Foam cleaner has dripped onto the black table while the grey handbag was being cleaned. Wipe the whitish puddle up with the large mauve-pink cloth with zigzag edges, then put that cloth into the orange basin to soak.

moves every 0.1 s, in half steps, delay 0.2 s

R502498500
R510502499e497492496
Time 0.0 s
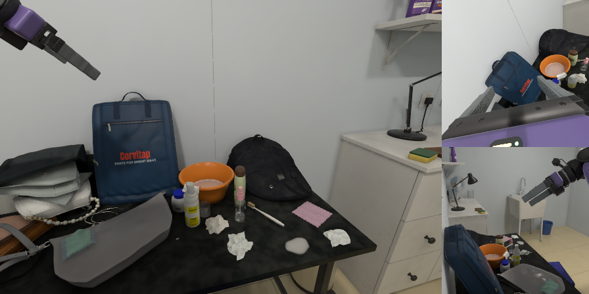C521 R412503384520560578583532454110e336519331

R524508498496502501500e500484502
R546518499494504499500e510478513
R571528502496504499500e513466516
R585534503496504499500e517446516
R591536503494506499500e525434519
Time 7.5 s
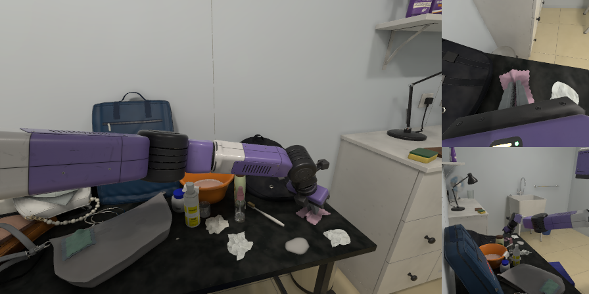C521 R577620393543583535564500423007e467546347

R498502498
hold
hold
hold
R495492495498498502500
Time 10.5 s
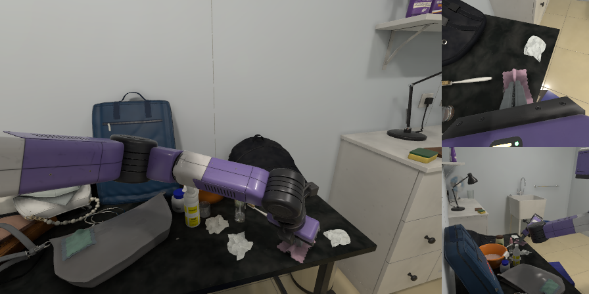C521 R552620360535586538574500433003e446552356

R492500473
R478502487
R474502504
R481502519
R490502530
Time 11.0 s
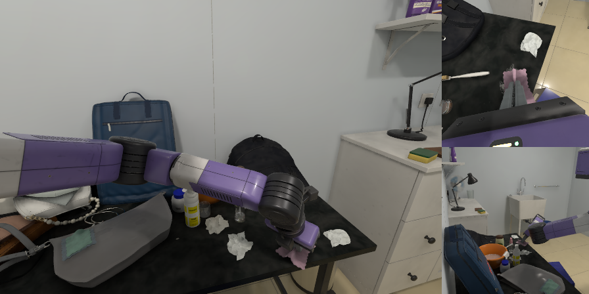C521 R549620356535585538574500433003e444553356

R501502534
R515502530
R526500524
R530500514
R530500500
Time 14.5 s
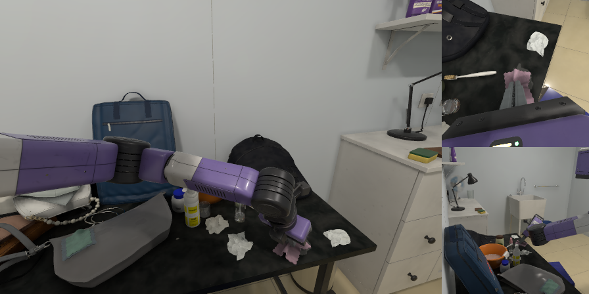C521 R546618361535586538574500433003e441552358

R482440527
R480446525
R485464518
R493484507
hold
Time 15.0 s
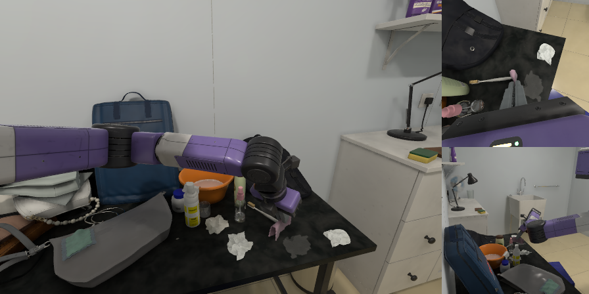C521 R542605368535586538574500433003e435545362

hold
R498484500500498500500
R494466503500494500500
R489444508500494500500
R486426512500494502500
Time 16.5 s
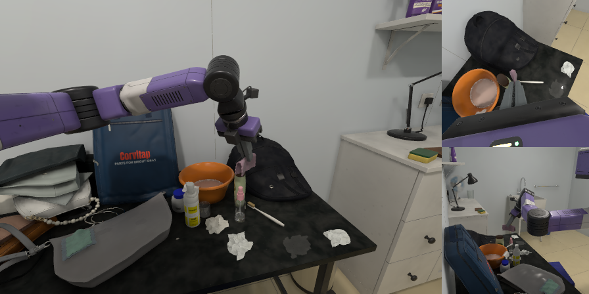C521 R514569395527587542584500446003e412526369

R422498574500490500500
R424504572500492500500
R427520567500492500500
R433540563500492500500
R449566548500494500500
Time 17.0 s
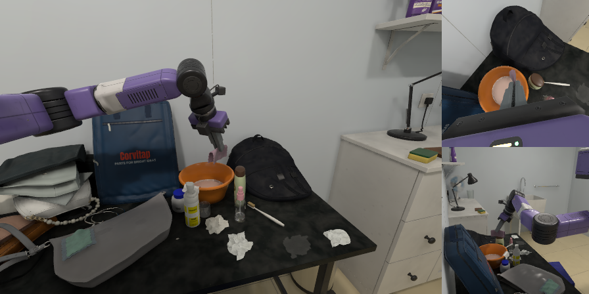C521 R493571415523587543588500453003e395528367

R466586531500494502500
R484596517502494502500
R493600507502496500500
R496592501
R498578500
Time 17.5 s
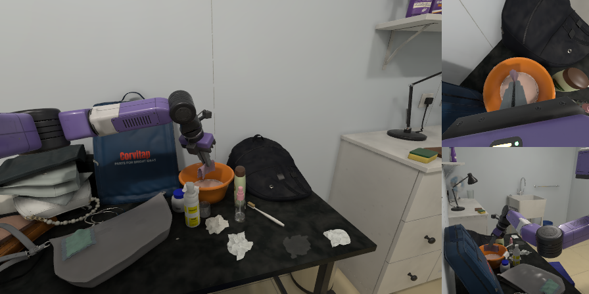C521 R484596424521587544590500457003e390541364

R500556498
R500534498
R498514498
R500502500
hold
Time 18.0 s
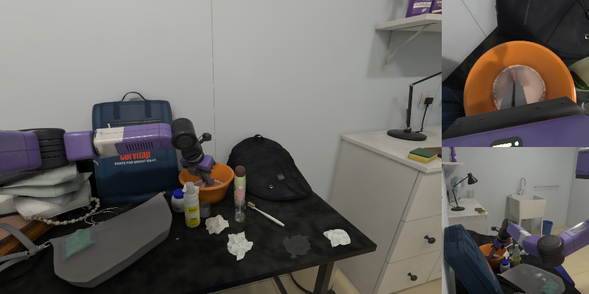C521 R484610424521587545590500457003e391549361

hold
R500496498
hold
hold
R500496498
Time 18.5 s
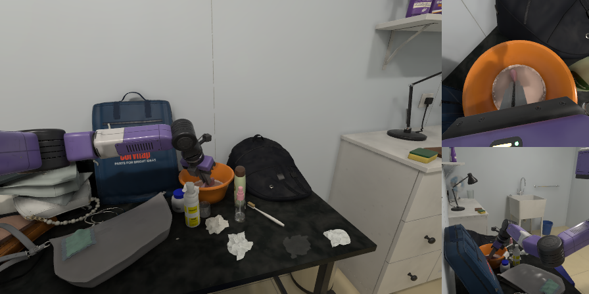C521 R484610424521587545590500457003e391549361

hold
hold
R500498500500500500540
R500500500500500500540
R500500498500500500540
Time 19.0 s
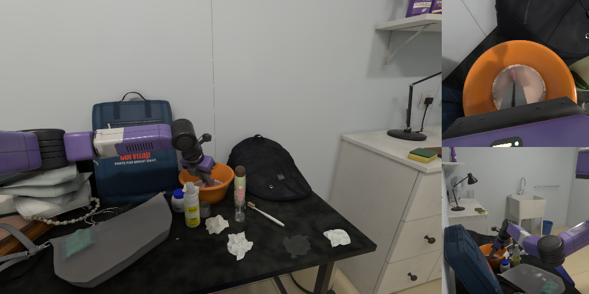C521 R484610424521587545590500457011e391549362

R500500498500500500528
R500496498
R500492498500500500506
R500480500
R500464498500500500507
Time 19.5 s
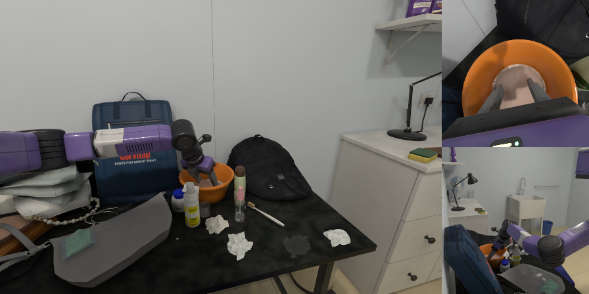C521 R484610424521587544590500457067e391549361

R499438494
R497418490500500500503
R494404485
R489400477
R486404472
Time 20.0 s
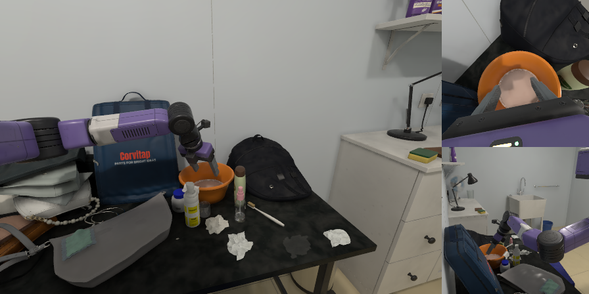C521 R483592422521587545590500457077e388540364

R485416470
R488440473
R493462481
R497482490
hold
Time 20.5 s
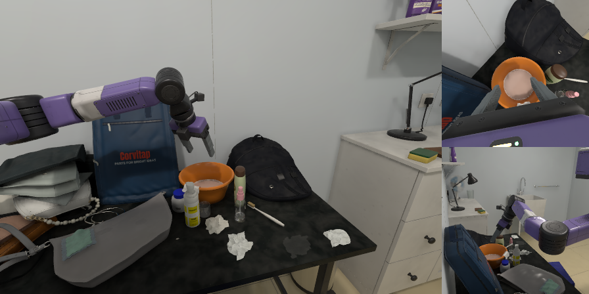C521 R480573415521587545590500457077e384530364

R500498500
hold
hold
hold
hold
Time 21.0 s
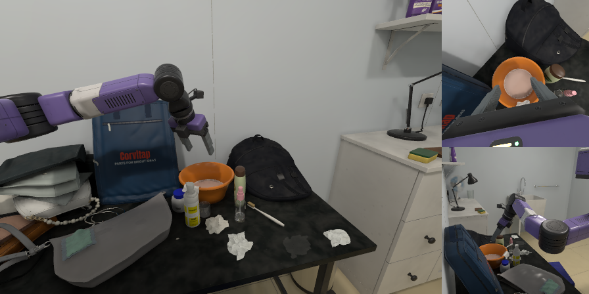C521 R480572415521587544590500457077e384529364

hold
hold
hold
hold
hold
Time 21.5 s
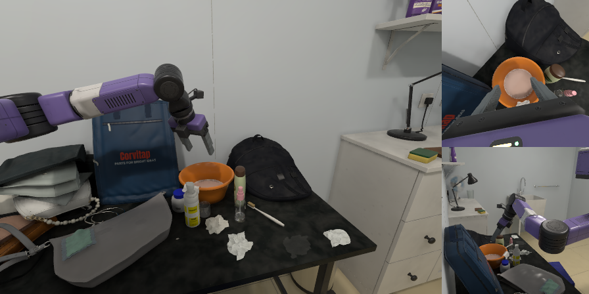C521 R480572415521587544590500457077e384529364

hold
hold
hold
hold
hold
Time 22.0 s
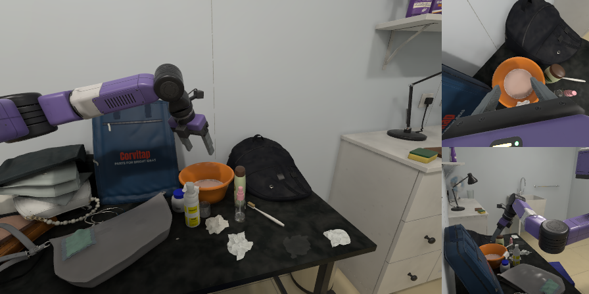C521 R480572415521587544590500457077e384529364

hold
hold
hold
hold
hold
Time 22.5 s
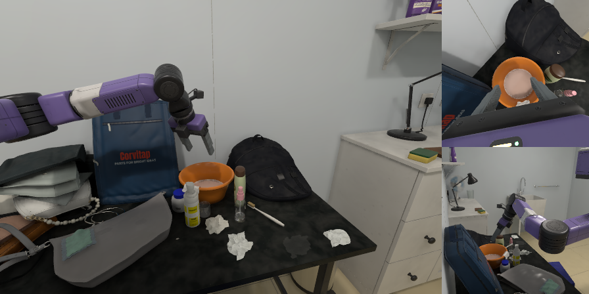C521 R480572415521587544590500457077e384529364

done
